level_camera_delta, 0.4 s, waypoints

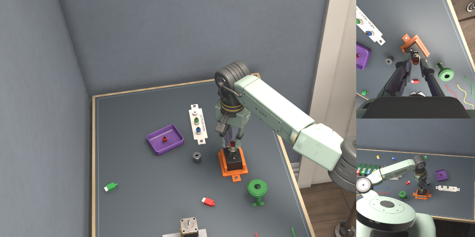R 70 1078 893, 0 100 0, 87 0 -50, 21. Base. Camera 1190, -6 74 68, 100 8 0

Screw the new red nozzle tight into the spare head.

R501501500500493500479
